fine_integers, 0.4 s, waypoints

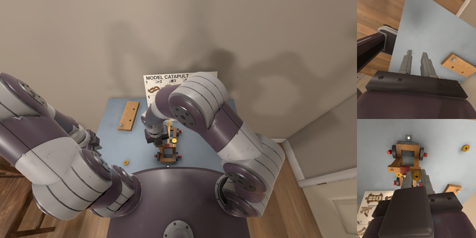R 288 94 156, -1 -1 -100, -25 97 0, 25. L 241 374 171, 0 -1 -100, 97 22 0, 26. Base. Head 0 57. Camera 11 2 808, 54 0 -84, 0 -100 0
28831,9367,15625,3950,-31087,65,2488,24062,37429,17081,19538,24525,-141,2613,0,0,0,4,10011

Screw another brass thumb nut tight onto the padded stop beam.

28800,9353,14927,3951,-31103,49,89,24067,37425,17079,19543,24530,-140,2613,-10,14,3,7,10014
